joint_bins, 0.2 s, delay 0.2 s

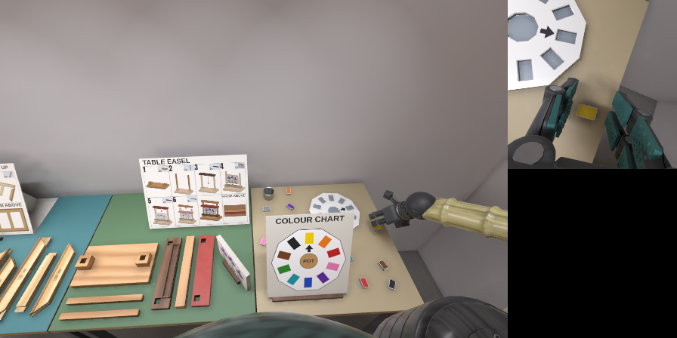R joints 97 108 49 111 57 37 34, 438 -734 60, 40 -9 -91, -24 -97 -1, 50. Torso joints 811. Base. Camera 125 -57 884, 66 -27 -70, -39 -92 -1

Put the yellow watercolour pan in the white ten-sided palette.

130 123 119 125 121 123 136 113 128 128 128 128
